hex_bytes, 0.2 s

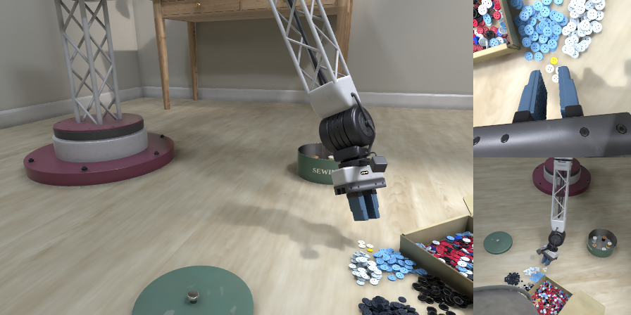R 272 344 628, 14 87 -47, -96 0 -30, 18. Camera 419, -1 32 95, 100 2 0

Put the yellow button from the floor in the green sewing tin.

8197FB85981F8237F0CF6
